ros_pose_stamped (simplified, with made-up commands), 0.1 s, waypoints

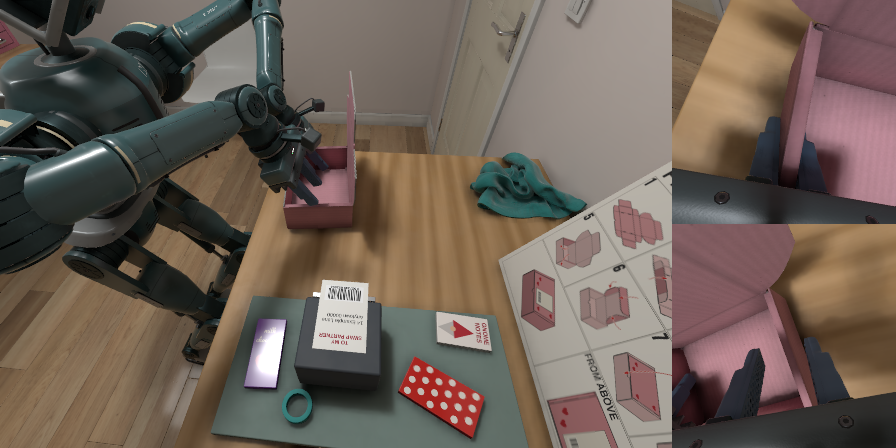R 491 -112 120, 43 16 -89, -3 -98 -19, 37. L 478 107 19, 54 7 -84, 12 -99 0, 9. Base. Camera 589 -575 539, -8 67 -74, 100 10 -2
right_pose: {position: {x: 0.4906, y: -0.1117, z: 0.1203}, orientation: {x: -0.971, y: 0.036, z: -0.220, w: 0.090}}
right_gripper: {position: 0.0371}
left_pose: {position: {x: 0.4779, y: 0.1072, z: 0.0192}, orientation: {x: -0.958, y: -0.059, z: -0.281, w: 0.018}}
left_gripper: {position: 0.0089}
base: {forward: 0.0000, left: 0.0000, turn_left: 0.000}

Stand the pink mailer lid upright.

right_pose: {position: {x: 0.5093, y: -0.1283, z: 0.1860}, orientation: {x: -0.940, y: 0.304, z: -0.010, w: 0.157}}
right_gripper: {position: 0.0461}
left_pose: {position: {x: 0.4816, y: 0.1084, z: 0.0050}, orientation: {x: -0.953, y: -0.060, z: -0.296, w: 0.017}}
left_gripper: {position: 0.0000}
base: {forward: 0.0001, left: -0.0001, turn_left: -0.001}
